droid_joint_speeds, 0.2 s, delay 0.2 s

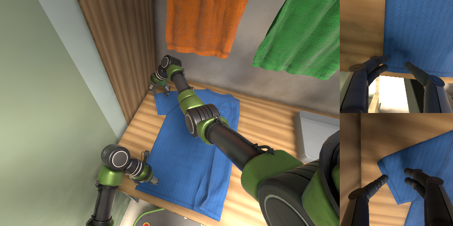R joints -6 48 45 35 -76 107, 760 -92 50, 7 -5 -100, -26 -96 3, 34, tips 0 -26 146, 12 25 147, -12 26 147. L joints -23 -15 131 44 -113 104, 294 53 41, 0 -1 -100, -47 -88 1, 35, tips 0 26 145, 12 -25 147, -12 -25 147. Torso joints 576. Base. Head -12 54. Camera 105 -14 772, 57 -12 -81, -20 -98 0

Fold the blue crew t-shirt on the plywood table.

[0.00, 0.06, -0.13, 0.01, 0.04, -0.04, 0.73, 0.000, 0.000, 0.000, 0.000, 0.000, 0.000, 0.000, 0.000, 0.000, 0.00, -0.01, 0.00, 0.00, 0.01, -0.01, 0.72, 0.000, 0.000, 0.000, 0.000, 0.000, 0.000, 0.000, 0.000, 0.000, 0.000, 0.000, 0.000, 0.00, 0.00, 0.00]
